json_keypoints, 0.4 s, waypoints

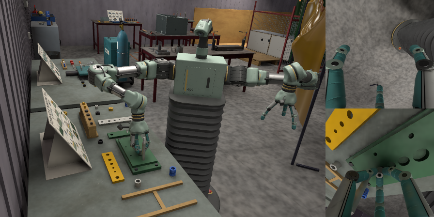R 438 -261 57, 20 12 -97, -86 51 -12, 13, tips 0 -14 146, 12 7 146, -12 7 146. L 290 403 228, 0 0 -100, 0 -100 0, 142, tips 0 82 147, 71 -41 147, -71 -41 147. Base. Camera 1469 -93 753, -91 -6 -41, -10 99 7
{"right": {"points": [413.4, -275.3, 173.7, 451.6, -269.3, 58.9, 423.8, -252.8, 55.2], "thumb": [0.0, -14.4, 145.5], "index": [12.0, 7.1, 146.1], "middle": [-12.5, 7.1, 146.1]}, "left": {"points": [289.9, 402.9, 348.5, 290.3, 321.5, 228.7, 289.9, 483.6, 228.2], "thumb": [0.0, 82.0, 146.6], "index": [71.1, -41.0, 146.5], "middle": [-71.1, -41.0, 146.5]}, "base": [0.0, 0.0, 0.000]}

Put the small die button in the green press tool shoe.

{"right": {"points": [414.4, -273.1, 173.0, 446.4, -263.7, 57.3, 428.9, -253.4, 55.1], "thumb": [0.0, -5.8, 141.2], "index": [0.8, 0.6, 140.1], "middle": [-2.3, 0.0, 140.0]}, "left": {"points": [290.1, 402.5, 348.5, 290.4, 321.2, 228.7, 290.1, 483.3, 228.4]}, "base": [0.1, 0.0, 0.001]}
